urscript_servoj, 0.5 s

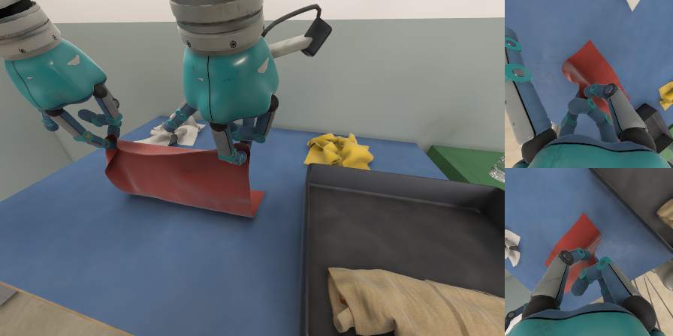R joints 86 9 -75 99 64 -95 -67, 368 72 153, 33 0 -94, -93 13 -33, 0, tips 0 -6 122, -18 0 79, 0 7 122, -101 0 103. L joints 59 77 -65 136 -117 77 80, 388 284 144, 34 0 -94, 94 7 34, 0, tips 0 -1 117, 98 0 106, 0 -13 126, 17 0 79. Torso joints 466. Base. Head 11 35. Camera 163 18 275, 80 16 -58, 20 -98 0
servoj([1.5031, 0.1583, -1.3153, 1.7338, 1.1161, -1.6578, -1.1656]) # right
rq_move(255) # right
set_thumb([0.000, -0.006, 0.122]) # right
set_index([-0.018, 0.000, 0.079]) # right
set_middle([0.000, 0.007, 0.122]) # right
set_ring([-0.101, 0.000, 0.103]) # right
servoj([1.0335, 1.3418, -1.1368, 2.3821, -2.0491, 1.3415, 1.3981]) # left
rq_move(255) # left
set_thumb([0.000, -0.001, 0.117]) # left
set_index([0.098, 0.000, 0.106]) # left
set_middle([0.000, -0.013, 0.126]) # left
set_ring([0.017, 0.000, 0.079]) # left
set_torso([0.466])
set_base([0.000, 0.000, 0.0000])
set_head([0.2001, 0.6179])

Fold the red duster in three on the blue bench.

servoj([1.4974, 0.1552, -1.3218, 1.7401, 1.1097, -1.6566, -1.1567]) # right
set_thumb([0.000, -0.002, 0.119]) # right
set_middle([0.000, 0.003, 0.120]) # right
servoj([1.0225, 1.3421, -1.1427, 2.3909, -2.0655, 1.3385, 1.4069]) # left
set_thumb([0.000, -0.001, 0.116]) # left
set_index([0.098, 0.000, 0.107]) # left
set_middle([0.000, -0.009, 0.125]) # left
set_ring([0.017, 0.000, 0.080]) # left
set_base([0.000, 0.000, 0.0002])
set_head([0.1987, 0.6190])
